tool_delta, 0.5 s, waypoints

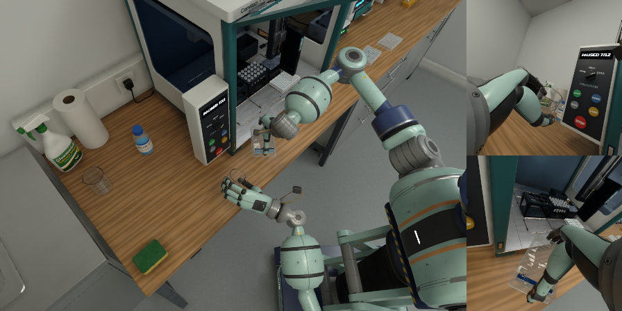R 104 845 629, -13 99 -1, -4 0 100, 96, tips 15 -21 118, 21 114 119, 4 113 123, -13 114 117. L -3 814 433, -59 30 75, 73 60 33, 47, tips 15 -16 124, 21 -79 125, 4 -77 125, -12 -73 122. Camera 1826, -1 84 55, 100 1 0

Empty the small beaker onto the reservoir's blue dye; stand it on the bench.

R484582503495500526500t497517505i500496502m500487503r500497501 L406474572497488460485t501478495i500512499m501507499r499501499
